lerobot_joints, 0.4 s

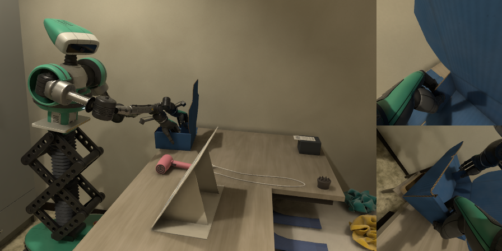R joints 80 9 -92 74 61 -45 -27, 561 122 847, 49 -15 -86, 2 99 -16, 8, tips 19 41 122, 25 64 128, 4 66 123, -12 62 121, -28 61 109. L joints 25 22 -7 94 -17 -86 82, 578 397 856, 33 4 -94, -26 -96 -14, 0, tips 19 -44 121, 19 -57 126, 5 -51 124, -12 -47 122, -28 -49 109. Torso joints 258. Base. Camera 985 -1706 1462, -18 95 -27, 98 19 3
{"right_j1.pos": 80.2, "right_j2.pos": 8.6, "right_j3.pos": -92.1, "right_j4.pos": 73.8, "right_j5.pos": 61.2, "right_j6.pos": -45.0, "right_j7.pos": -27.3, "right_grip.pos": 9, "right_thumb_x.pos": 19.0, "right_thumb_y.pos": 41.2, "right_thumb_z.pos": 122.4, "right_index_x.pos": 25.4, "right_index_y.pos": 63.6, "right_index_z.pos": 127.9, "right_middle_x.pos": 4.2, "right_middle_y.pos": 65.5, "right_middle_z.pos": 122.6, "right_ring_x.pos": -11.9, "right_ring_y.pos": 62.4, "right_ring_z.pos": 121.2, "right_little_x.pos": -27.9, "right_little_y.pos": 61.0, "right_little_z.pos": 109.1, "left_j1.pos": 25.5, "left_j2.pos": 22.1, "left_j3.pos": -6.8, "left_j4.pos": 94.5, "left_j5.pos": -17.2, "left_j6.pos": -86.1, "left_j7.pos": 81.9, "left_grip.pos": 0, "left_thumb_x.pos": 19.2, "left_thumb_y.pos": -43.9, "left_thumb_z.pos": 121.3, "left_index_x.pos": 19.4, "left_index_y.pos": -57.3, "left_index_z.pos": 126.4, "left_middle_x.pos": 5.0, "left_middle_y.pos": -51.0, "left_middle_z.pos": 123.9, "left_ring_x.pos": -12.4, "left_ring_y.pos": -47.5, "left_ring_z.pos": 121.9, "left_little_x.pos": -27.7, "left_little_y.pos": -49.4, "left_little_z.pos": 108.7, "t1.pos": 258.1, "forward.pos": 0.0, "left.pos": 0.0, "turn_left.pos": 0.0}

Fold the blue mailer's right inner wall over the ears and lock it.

{"right_j1.pos": 77.5, "right_j2.pos": 12.0, "right_j3.pos": -89.8, "right_j4.pos": 74.1, "right_j5.pos": 68.1, "right_j6.pos": -38.4, "right_j7.pos": -37.1, "right_grip.pos": 0, "right_thumb_x.pos": 25.2, "right_thumb_y.pos": 70.7, "right_thumb_z.pos": 105.2, "right_index_x.pos": 19.5, "right_index_y.pos": 36.7, "right_index_z.pos": 117.1, "right_middle_x.pos": 4.2, "right_middle_y.pos": 65.0, "right_middle_z.pos": 122.2, "right_ring_x.pos": -11.6, "right_ring_y.pos": 59.7, "right_ring_z.pos": 120.1, "right_little_x.pos": -27.8, "right_little_y.pos": 60.8, "right_little_z.pos": 109.0, "left_j1.pos": 25.7, "left_j2.pos": 22.0, "left_j3.pos": -6.8, "left_j4.pos": 93.7, "left_j5.pos": -16.8, "left_j6.pos": -85.8, "left_j7.pos": 81.8, "left_grip.pos": 0, "left_thumb_x.pos": 19.6, "left_thumb_y.pos": -69.9, "left_thumb_z.pos": 106.8, "left_index_x.pos": 19.6, "left_index_y.pos": -32.8, "left_index_z.pos": 115.2, "left_middle_x.pos": 4.4, "left_middle_y.pos": -43.4, "left_middle_z.pos": 120.3, "left_ring_x.pos": -12.4, "left_ring_y.pos": -48.2, "left_ring_z.pos": 121.9, "left_little_x.pos": -27.7, "left_little_y.pos": -49.4, "left_little_z.pos": 108.7, "t1.pos": 257.8, "forward.pos": 0.0, "left.pos": 0.0, "turn_left.pos": 0.0}
